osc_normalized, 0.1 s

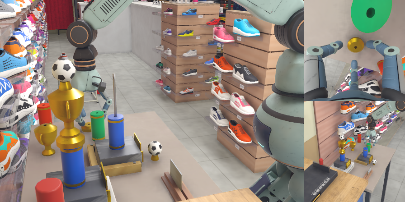R 570 -4 40, -1 0 -100, 98 18 -1, 62, tips 0 -39 146, 34 20 147, -34 19 146. Base. Camera 362 886 409, 2 -94 -34, -100 -2 0

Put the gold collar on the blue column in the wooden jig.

[0.003, 0.005, -0.009, 0.000, 0.000, 0.000, 0.12, 0.000, 0.000, 0.000, 0.000, 0.000, 0.000, 0.000, 0.000, 0.000, 0.000, 0.000, 0.000]
